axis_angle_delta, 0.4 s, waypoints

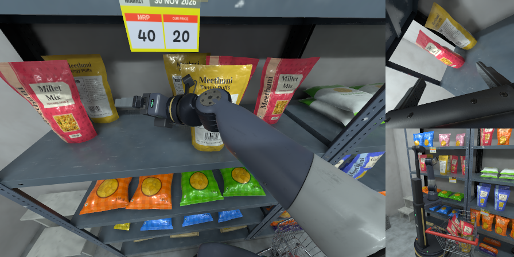R 303 396 1437, 21 95 -22, 73 -30 -62, 105. Base. Head 13 38. Camera 24 174 1616, 77 18 -61, 23 -97 0

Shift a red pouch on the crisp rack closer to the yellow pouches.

position: 1.2 -16.2 2.4; rotation: 0.28 0.95 -0.16 28.3
base: 0.0 0.0 0.0
head: -0.1 0.0
